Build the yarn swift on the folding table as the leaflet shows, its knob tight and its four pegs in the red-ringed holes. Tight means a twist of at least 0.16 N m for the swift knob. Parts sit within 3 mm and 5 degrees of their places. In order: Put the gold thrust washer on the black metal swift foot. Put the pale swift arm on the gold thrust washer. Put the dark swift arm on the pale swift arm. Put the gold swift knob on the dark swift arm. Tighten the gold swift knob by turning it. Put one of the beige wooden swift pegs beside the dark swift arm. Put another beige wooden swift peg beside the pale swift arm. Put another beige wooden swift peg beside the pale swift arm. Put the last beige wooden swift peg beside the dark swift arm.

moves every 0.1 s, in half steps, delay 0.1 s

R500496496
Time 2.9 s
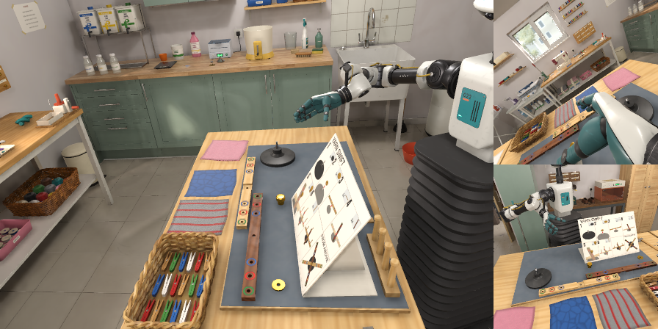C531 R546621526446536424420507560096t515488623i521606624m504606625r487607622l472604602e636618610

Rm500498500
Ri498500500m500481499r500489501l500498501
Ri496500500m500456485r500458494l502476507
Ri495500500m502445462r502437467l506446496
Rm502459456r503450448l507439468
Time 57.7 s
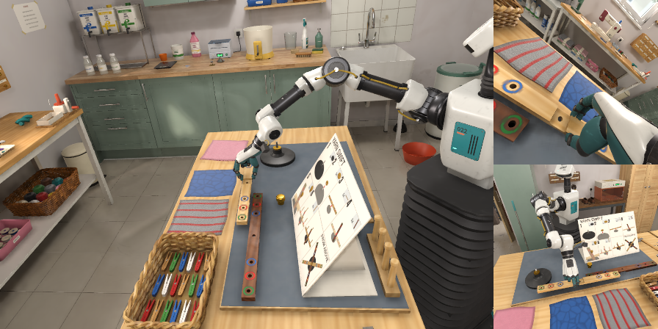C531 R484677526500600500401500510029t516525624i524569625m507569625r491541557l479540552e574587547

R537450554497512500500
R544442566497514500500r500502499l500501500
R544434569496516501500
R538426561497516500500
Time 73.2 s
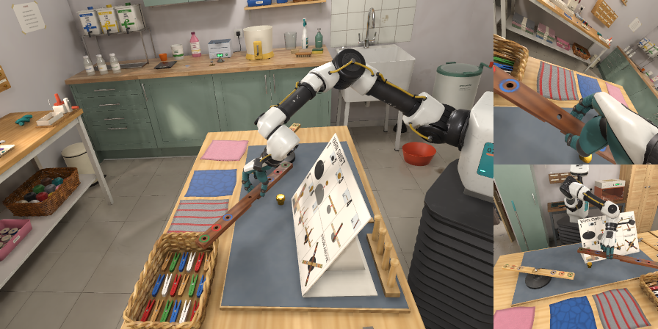C531 R493655469499600498423501564029t515524624i524568625m507569625r490543556l478542551e569573500

hold
hold
hold
B496497496
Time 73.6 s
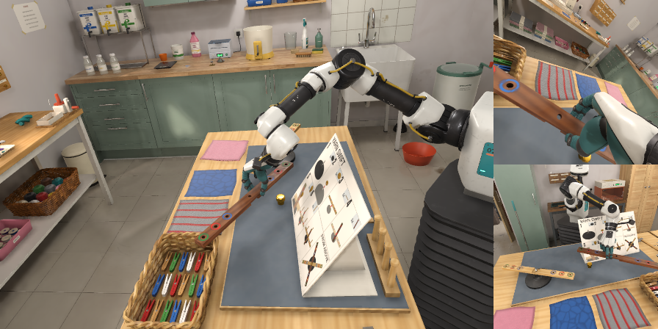C531 R493655469500600499423501564029t515524624i524568625m507569625r490543556l478542551e569573500

B489491488
B482484479
B476480471
B471476466
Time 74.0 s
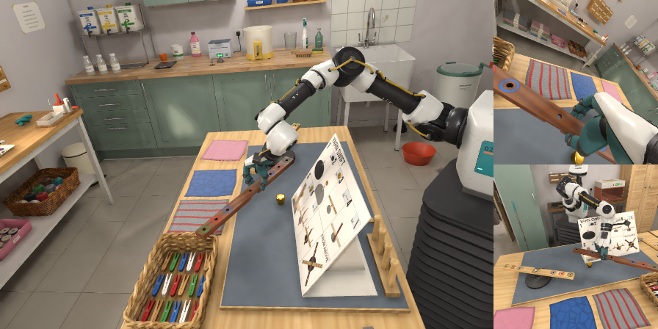C531 R494655480499600499425500567029t515524624i524568625m507569625r490543556l478542551e571573510

B469475465
B469475465
R504494492 B471477467
B476480472
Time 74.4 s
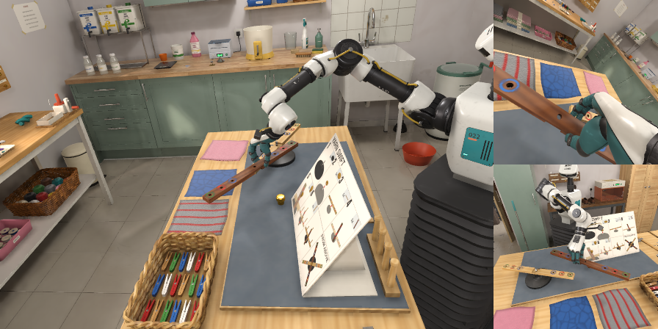C531 R500655517499600498433501574029t515524624i524568625m507569625r490543556l478542551e579573537

B482484478
B489491486
hold
hold
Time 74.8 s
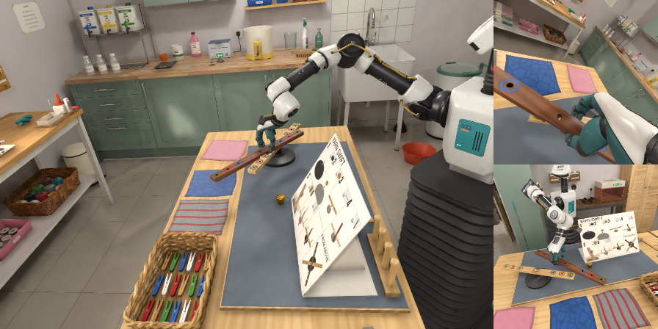C531 R506655540499600498438501578029t515524624i524568625m507569625r490543556l478542551e586573553

hold
hold
hold
hold
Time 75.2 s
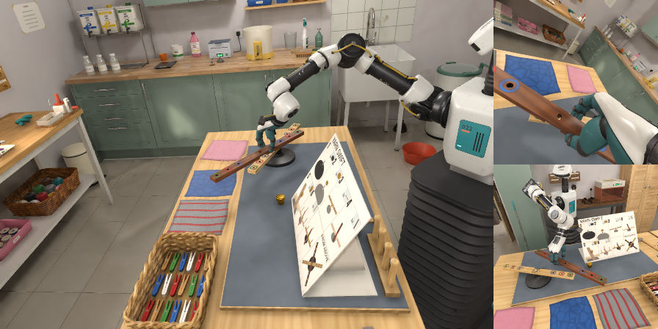C531 R505655538499600499438500578029t515524624i524568625m507569625r490543556l478542551e586573554

hold
hold
R508494506500510500500
R515494516499522501500
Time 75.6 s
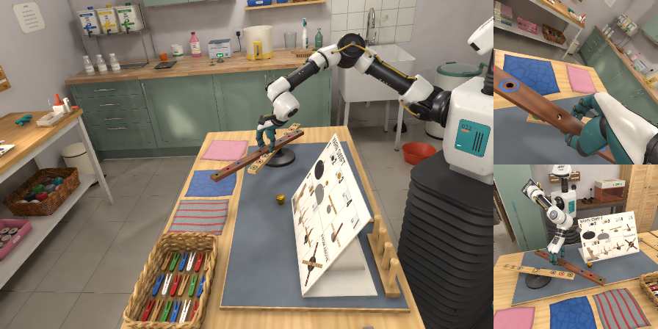C531 R506655539499600499438501578029t515524624i524568625m507569625r490543556l478542551e586573554

R520496525499532501500t506543480i497478492
R522496528500536503500
R525496528501538501500
R526496530500538500500
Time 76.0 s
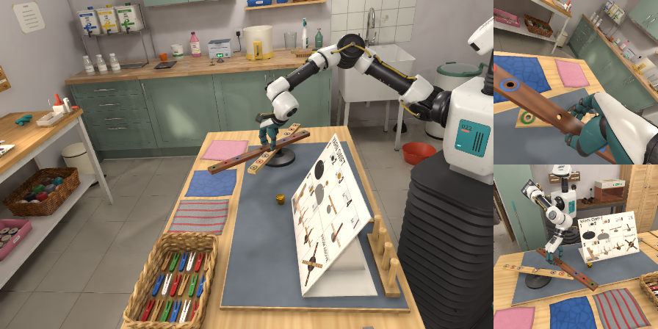C531 R509655544498600499457501590029t516524624i524569625m507569625r490543556l478542551e586574555

R528496531500538500500
R526498533499540501500
R528498531501540501500
R528500531501540501500
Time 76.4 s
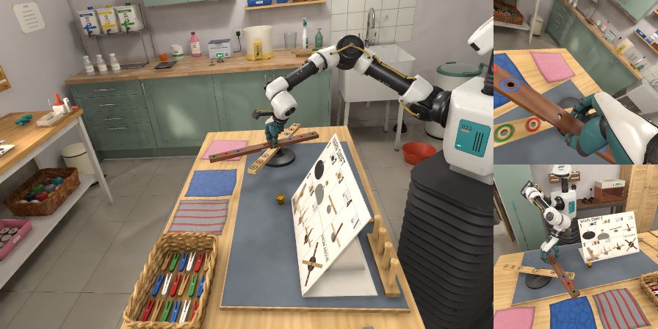C531 R513655550497600499479501598029t516524624i524569625m507569625r490543556l478542551e586575556

R528502531501538501500
R526502533500538500500
R528504534500538500500
R528504534501538501500
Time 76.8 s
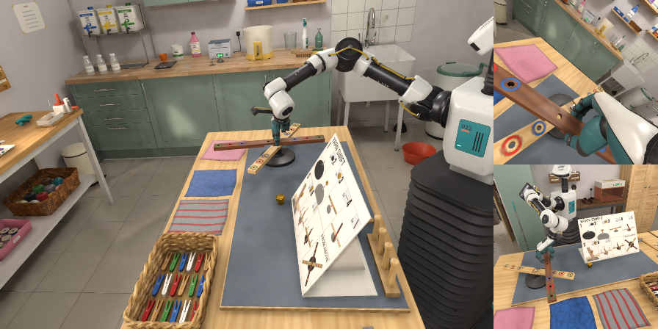C531 R517657556497600500505500600029t516524624i524569625m507568625r490543556l478542551e586578559

R528506534501540501500
R528508534501538501500
R525510534500536500500
R523510533500534500500
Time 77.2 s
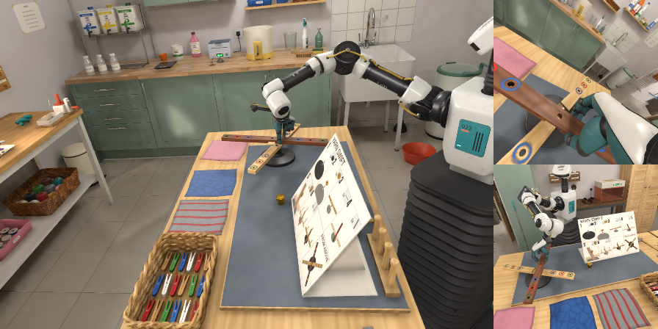C531 R523659564496600501535500594029t516524624i524569625m507568625r490543556l478542551e586583563

R518510527501528501500
R515510516501522501500
R509504508
hold
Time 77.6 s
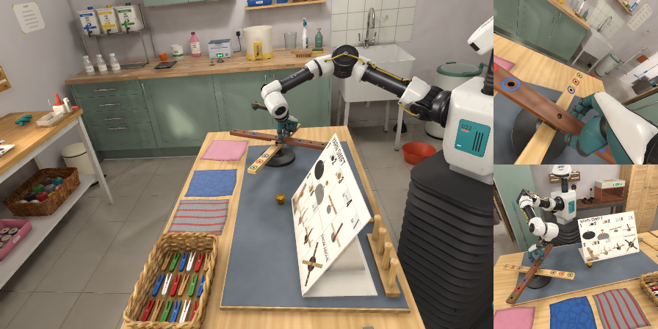C531 R525662569496600502550500587029t516524624i524569625m507568625r490543556l478542551e586585565

hold
hold
R503498500
R503502503500498500500
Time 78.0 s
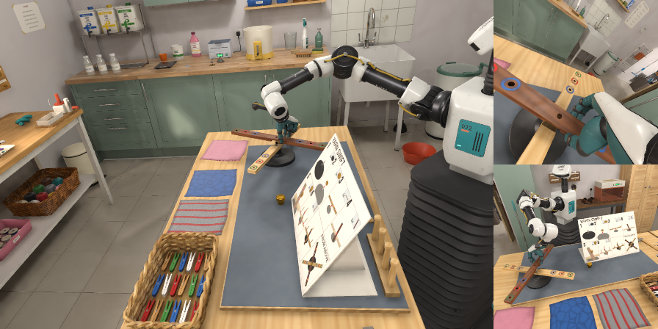C531 R525662569496600502551500586029t516524624i524569625m507568625r490543556l478542551e586586565

R503506503499496501500
R504506502
R504506499
R504506499
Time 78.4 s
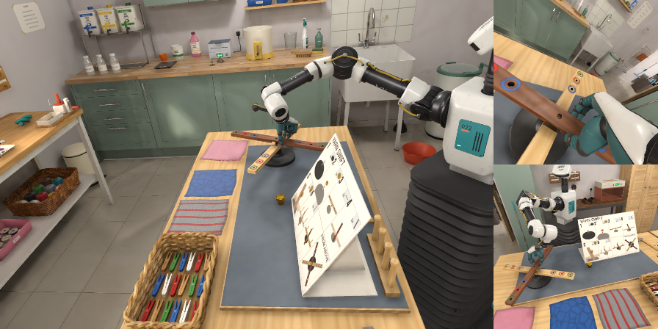C531 R525664570496600501550501587029t516524624i524569625m507568625r490543556l478542551e586586566

R503506497
R503506497
R504506499
R503506500
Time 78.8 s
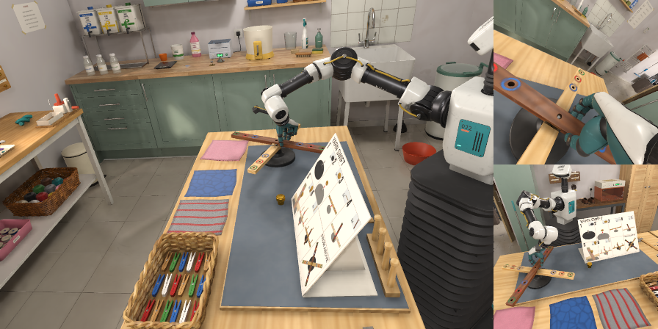C531 R525666570496600501550501587029t516524624i524569625m507568625r490543556l478542551e585587566

R504508502
R504506502
R504504502
R500502500
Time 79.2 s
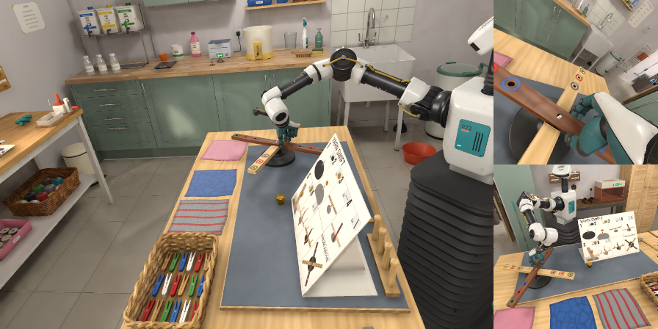C531 R525669570496600501550501587029t516524624i524569625m507568625r490543556l478542551e585588566

R500502497t504543480i498478493
R502500496
hold
R506498498
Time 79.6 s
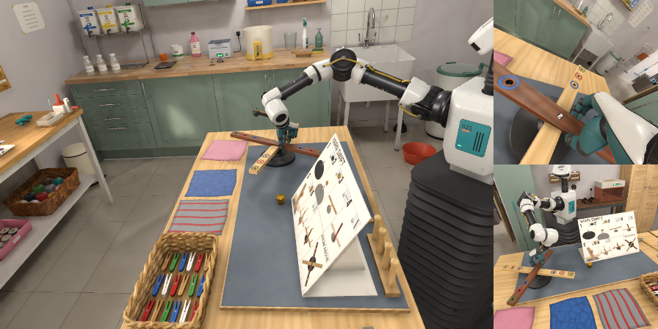C531 R525669570496600502550501587029t516524624i526568625m508569625r490543556l478542551e584588565

R506500498i496479493m497477490
R503502500
R501502501
R503500500m500479491
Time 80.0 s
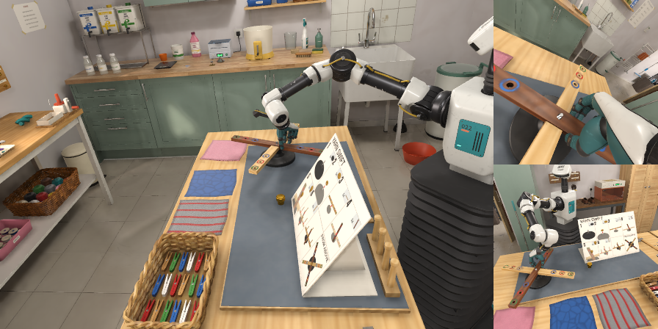C531 R525671570496600501550501587029t515524624i526569625m505569625r490543556l478542551e585588565

R504498499
hold
hold
R503498500t502523493i498489497m500489496
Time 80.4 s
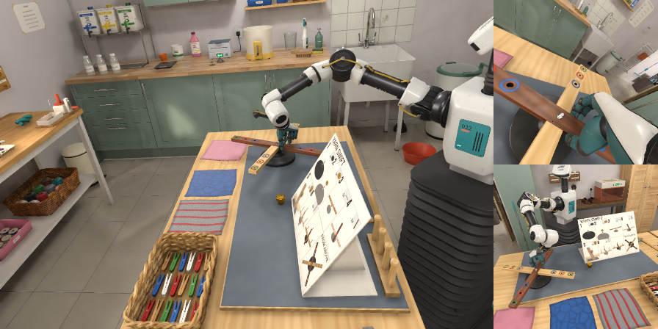C531 R525671570496600501550501587029t515524624i526569625m505569625r490543556l478542551e584589565

Rt501500500i499500500m500499500
Rt500498500i500502500m500502500
Rt500497500i500504500m499504500
Rt500491500i500510500m500510500r500499502l500499501
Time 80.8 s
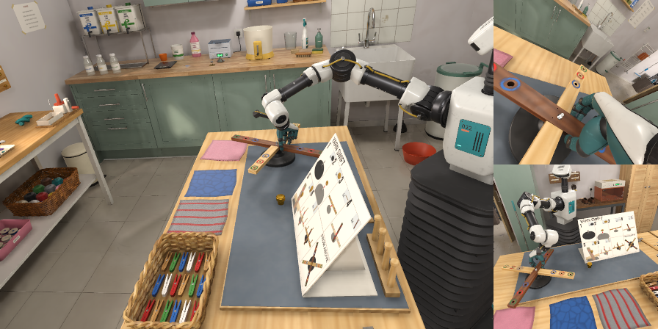C531 R525671570496600501550501587034t516521624i526570625m505570626r490543556l478542551e584589565

Rt500487500i499514500m500514500r500496504l501497503
Rt500491500i499509500m501508500r500499505l501497504
Rt500498500i499502500r500499503l500500504
Ri499499500r500501504l500500503
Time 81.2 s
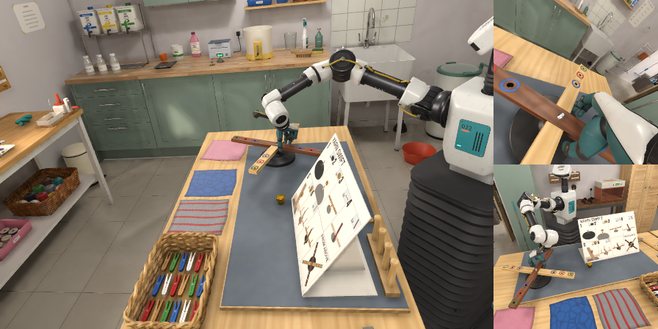C531 R525671570496600501550501587058t515510624i525583626m506583626r490541560l478539554e584589565

Rr500500504
Rl500500502
Rr500500502
Rr500500502l501500502
Rr500499501
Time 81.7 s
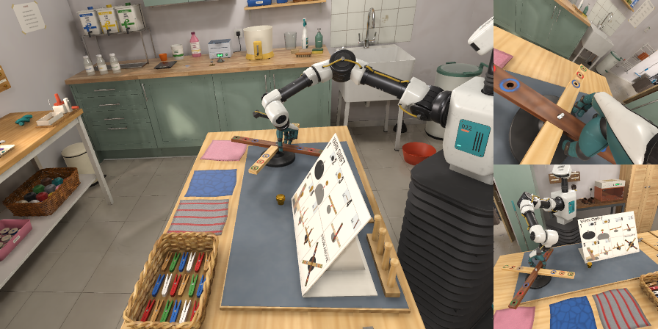C531 R525671570496600501550501587055t515512624i524582626m506582626r490541565l478540558e584589565

R504484499r500499501
R504466499l500499501
R504448499
R504438499
R504448499
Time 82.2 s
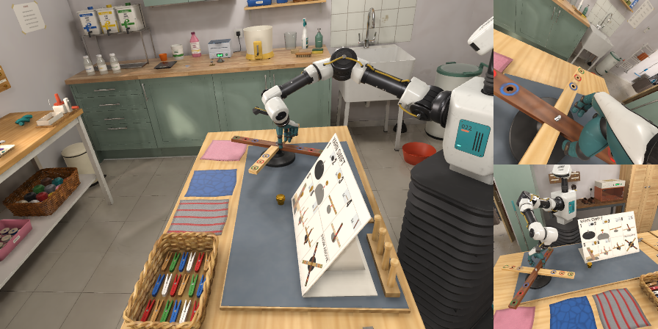C531 R525666570496600501550501587055t515512624i524582626m506582626r490540566l478539559e586587566

R503470500
hold
hold
hold
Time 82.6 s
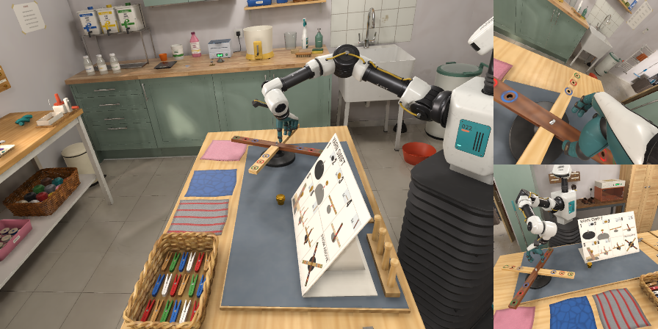C531 R526660570496600501550501587055t515512624i524582626m506582626r490540566l478539559e587585567

hold
Rt500498501i499503501m500495498
Rt499490501i496511501m499481489
Rt499482500i494519500m499468472
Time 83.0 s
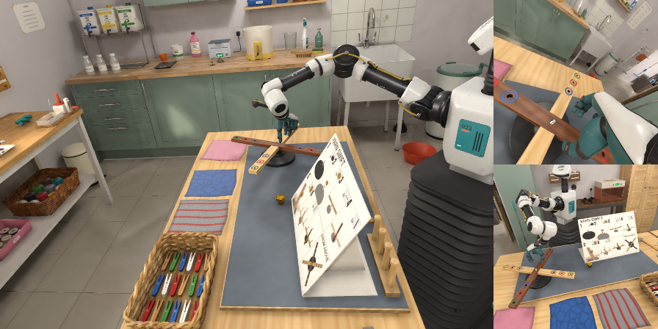C531 R525660570496600501550501587057t515509625i523586627m506574622r490540566l478539559e587585567

Rt500480498i494519497m500470459
Rt501486498i495512497m501482466
Ri498505498m501494481
Ri498502499m501498493
